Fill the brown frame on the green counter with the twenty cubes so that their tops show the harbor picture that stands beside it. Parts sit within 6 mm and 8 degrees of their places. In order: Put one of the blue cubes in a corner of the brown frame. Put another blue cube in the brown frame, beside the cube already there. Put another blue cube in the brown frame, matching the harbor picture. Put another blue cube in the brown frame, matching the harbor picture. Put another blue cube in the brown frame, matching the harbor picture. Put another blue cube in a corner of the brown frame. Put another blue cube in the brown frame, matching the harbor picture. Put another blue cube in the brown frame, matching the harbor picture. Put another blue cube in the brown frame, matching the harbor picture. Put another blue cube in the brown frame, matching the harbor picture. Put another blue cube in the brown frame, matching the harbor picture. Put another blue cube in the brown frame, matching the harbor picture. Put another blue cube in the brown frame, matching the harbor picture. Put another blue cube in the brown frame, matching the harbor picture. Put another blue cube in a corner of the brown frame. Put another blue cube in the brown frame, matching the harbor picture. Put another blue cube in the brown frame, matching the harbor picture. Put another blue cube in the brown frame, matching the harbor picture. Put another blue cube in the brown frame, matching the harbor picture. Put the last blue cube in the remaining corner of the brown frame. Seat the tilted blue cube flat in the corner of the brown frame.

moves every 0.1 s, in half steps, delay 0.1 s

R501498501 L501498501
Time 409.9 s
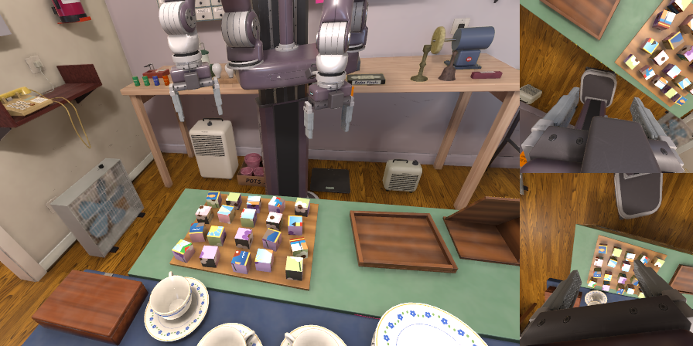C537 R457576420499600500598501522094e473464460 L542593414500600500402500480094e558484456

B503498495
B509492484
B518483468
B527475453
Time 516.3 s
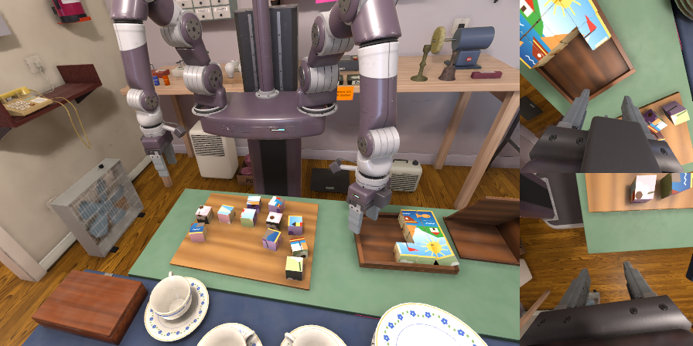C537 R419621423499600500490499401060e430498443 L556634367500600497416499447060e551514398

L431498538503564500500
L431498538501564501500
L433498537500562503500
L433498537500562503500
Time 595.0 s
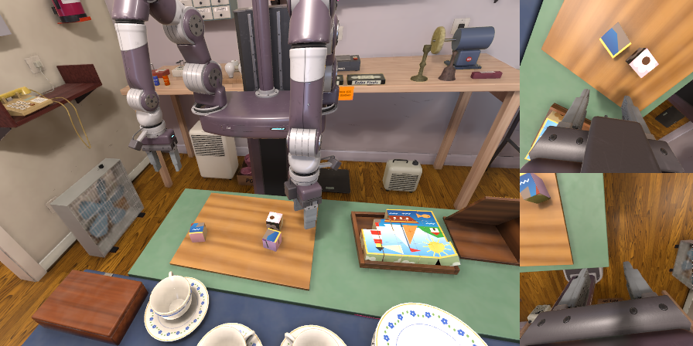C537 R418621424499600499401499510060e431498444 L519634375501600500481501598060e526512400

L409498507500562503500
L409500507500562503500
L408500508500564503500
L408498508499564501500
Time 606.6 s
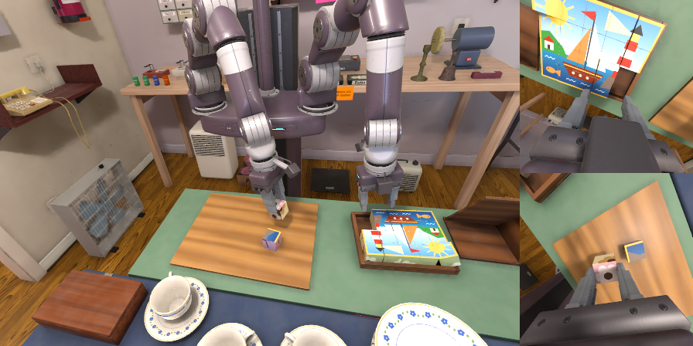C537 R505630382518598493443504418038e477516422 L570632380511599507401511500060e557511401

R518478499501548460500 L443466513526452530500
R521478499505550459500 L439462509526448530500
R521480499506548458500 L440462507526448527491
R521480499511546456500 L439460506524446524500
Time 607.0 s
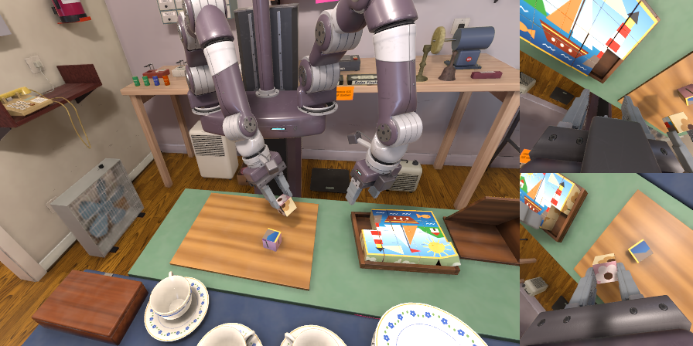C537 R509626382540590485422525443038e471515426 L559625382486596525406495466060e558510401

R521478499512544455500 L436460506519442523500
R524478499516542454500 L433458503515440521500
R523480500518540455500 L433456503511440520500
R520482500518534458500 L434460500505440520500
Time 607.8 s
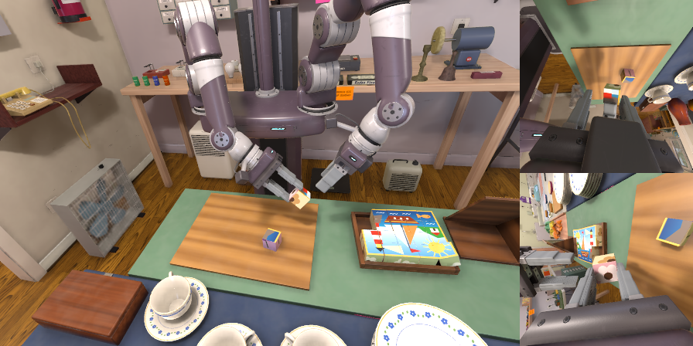C537 R518619382574562473435575494038e465522429 L533611382443582507464483408051e557503409

R504494501501502496500 L469508499500476511500
R500498503 L483508500500488506500
L493502501
hold
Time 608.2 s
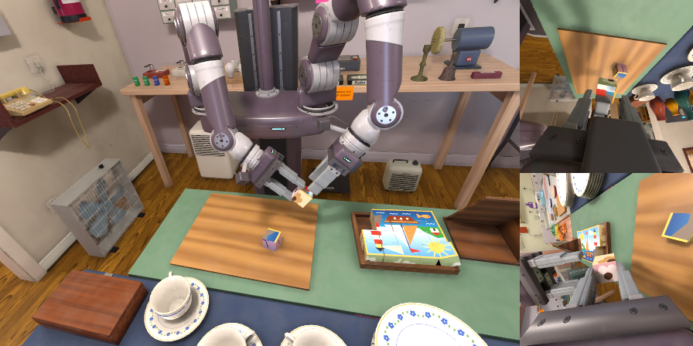C537 R519618382575560473437578497038e465522429 L527612381438579498479481404051e556504409

R499498501
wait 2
L490508501
L479518501
L476522501
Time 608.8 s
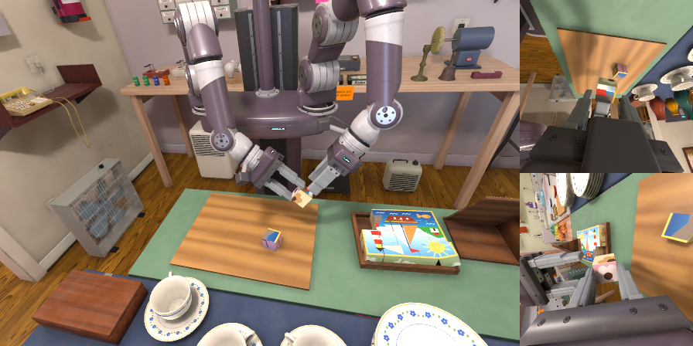C537 R519618381575560473437578497038e465522429 L527613381438578498479481404051e556504408

L482520501
L489512503
hold
hold
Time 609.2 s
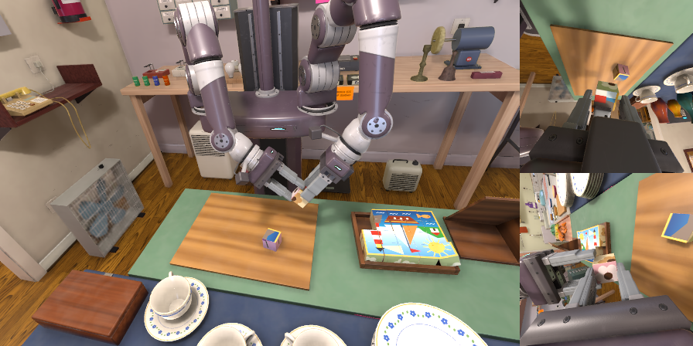C537 R519618381575560473437578497038e465522429 L523617381438578498479481404051e554507405

L499498501499500501460
L499498501500500500460
L499498501500500500460
L499498501500500500490
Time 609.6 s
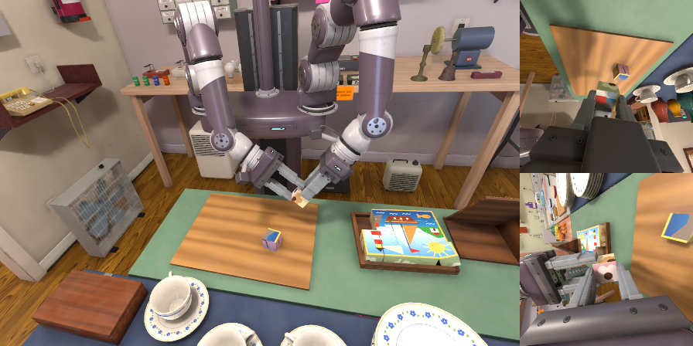C537 R519618381575560473437578497038e465522429 L523617381438578498479481404038e555507405

L499498501500500500490
L499498501500498500490
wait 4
R499498504499500499511
hold
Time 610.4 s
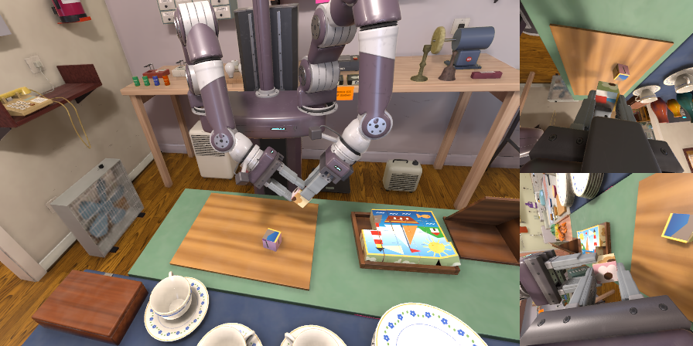C537 R519618381575560473437578497038e465522429 L523617381438578498479481404038e555507405

hold
hold
R493494504
R481484507
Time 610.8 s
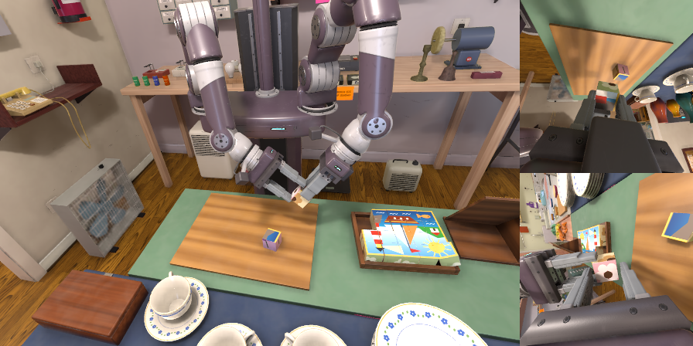C537 R519618382576559472437578496049e465522429 L523617381438578497480481404038e554507405

R467476512500500503511 L506494503499502499500
R456474518500498508500 L516486502496506496500
R446480519498494516500 L524486499490512490500
R437494519497490525500 L528496498485520484500
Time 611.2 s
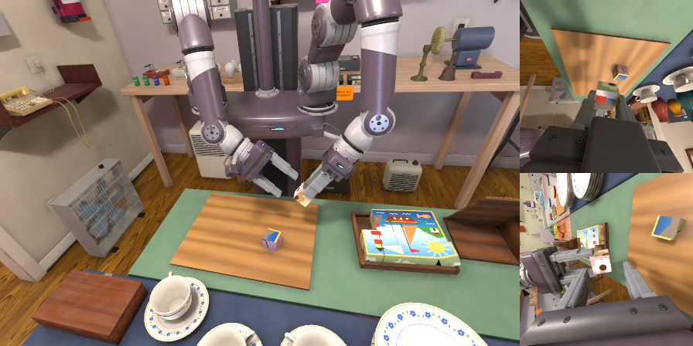C537 R512613384573562473434575495060e461518432 L525616381439579498477479405038e555506406

R425506520498486535500 L533506496481530480500
R412514521499482545500 L538512494478536474500
R402518522501478550500 L543516492478540471500
R395518524501474550500 L543518492478542469500
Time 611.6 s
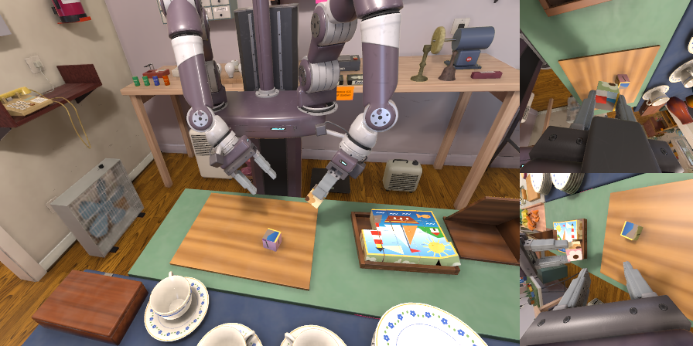C537 R495615388557579478418555486060e457510435 L533618379452587498453472417038e555504408

R391518525502472551500 L545518492479546467500
R393518525505472551500 L545516492481546469500
R398516524508472548500 L545516492485548470500
R406514521509474544500 L545516492488548467500
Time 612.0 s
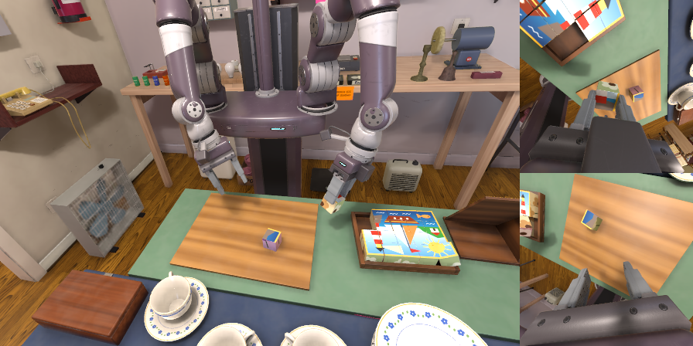C537 R473618392530595488408525469060e453504435 L542622377471596497423475442038e554504408

R416512520509478538500 L547516491491550467500
R429510519509480533500 L547516491492550469500
R440506516508484526500 L545516492495550469500
R453504512505490520500 L545516495498548469500
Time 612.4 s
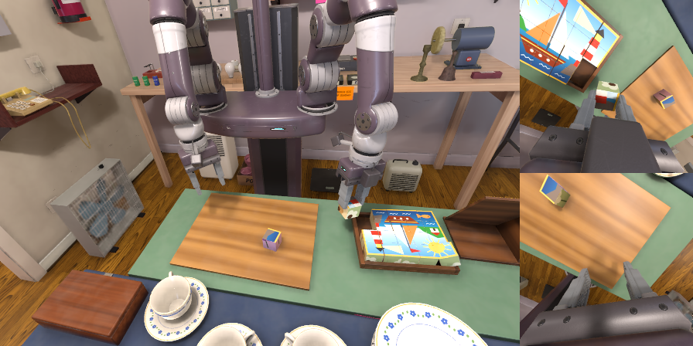C537 R457621395507600497411505455060e452502431 L552625375492600498404491475038e552505406

R469504508503494511500 L541516494499546470500
R484500504 L535516494502540473500
L527516496502532479500
L518518499502522484500
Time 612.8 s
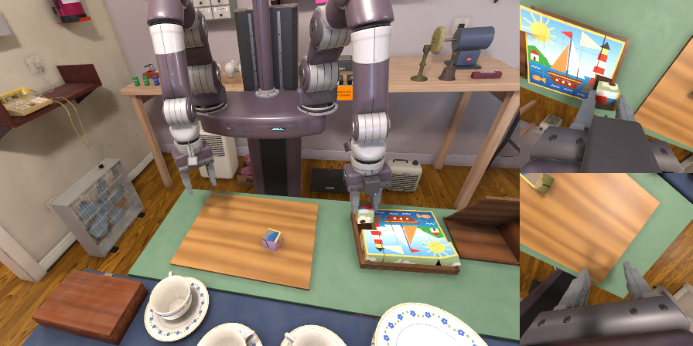C537 R451621396500600499412500452060e451503430 L560629373510599498401510506038e551508403

R500500503 L510514502502514490500
hold
hold
L499498501
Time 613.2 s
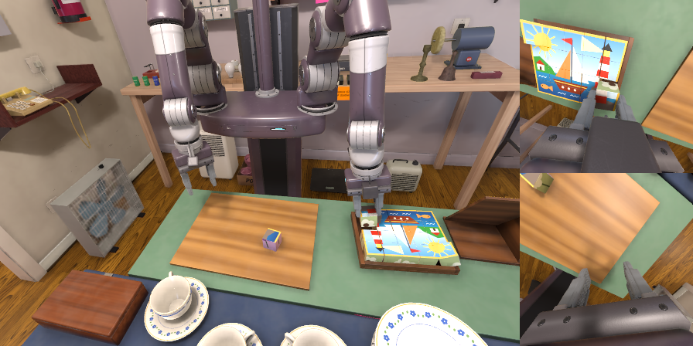C537 R451621396500600499412499452060e451503430 L562632373516599498402516515038e550511401

hold
L500508503
L500528503
L501536504
L504528501
